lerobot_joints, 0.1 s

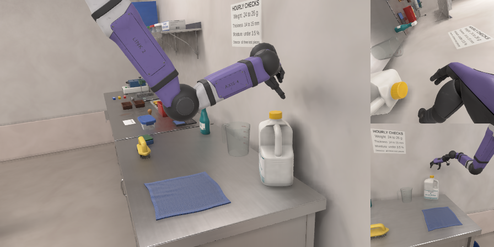R joints 4 23 93 -65 -43 -11, 591 165 359, 60 8 -79, 23 93 27, 67, tips 15 7 122, 23 89 122, 6 89 123, -9 31 78, -18 32 70. Torso joints 594. Base. Camera -23 -741 579, 26 92 -29, 95 -30 -8
{"j1.pos": 4.3, "j2.pos": 22.8, "j3.pos": 93.3, "j4.pos": -65.3, "j5.pos": -42.6, "j6.pos": -11.3, "grip.pos": 72, "thumb_x.pos": 15.3, "thumb_y.pos": 6.6, "thumb_z.pos": 122.1, "index_x.pos": 23.4, "index_y.pos": 88.8, "index_z.pos": 122.4, "middle_x.pos": 6.0, "middle_y.pos": 88.8, "middle_z.pos": 122.9, "ring_x.pos": -8.5, "ring_y.pos": 31.3, "ring_z.pos": 78.3, "little_x.pos": -18.5, "little_y.pos": 32.4, "little_z.pos": 70.3, "t1.pos": 593.8, "forward.pos": 0.0, "left.pos": 0.0, "turn_left.pos": 0.0}

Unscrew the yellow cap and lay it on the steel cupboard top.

{"j1.pos": 2.0, "j2.pos": 29.1, "j3.pos": 84.2, "j4.pos": -70.6, "j5.pos": -47.9, "j6.pos": -11.5, "grip.pos": 73, "thumb_x.pos": 15.3, "thumb_y.pos": 6.3, "thumb_z.pos": 122.1, "index_x.pos": 23.3, "index_y.pos": 88.9, "index_z.pos": 122.4, "middle_x.pos": 6.0, "middle_y.pos": 88.3, "middle_z.pos": 123.0, "ring_x.pos": -8.6, "ring_y.pos": 30.9, "ring_z.pos": 78.0, "little_x.pos": -17.3, "little_y.pos": 32.2, "little_z.pos": 70.4, "t1.pos": 593.8, "forward.pos": 0.0, "left.pos": 0.2, "turn_left.pos": 0.0}
